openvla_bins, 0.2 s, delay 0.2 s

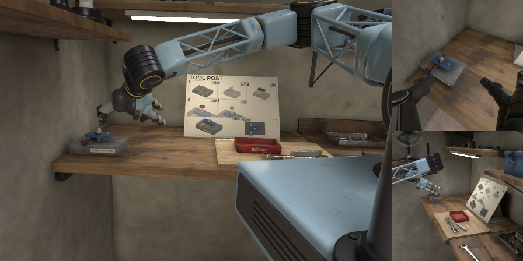R -233 -38 915, -39 41 83, 89 -8 45, 105, tips 0 -65 176, 30 124 157, 0 63 178, -30 124 157. Base. Camera 326, 4 -97 -24

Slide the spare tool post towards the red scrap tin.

110 131 139 131 146 134 177 128 128 128 128 128 128 128 128 128 128 128 128 128 128 128
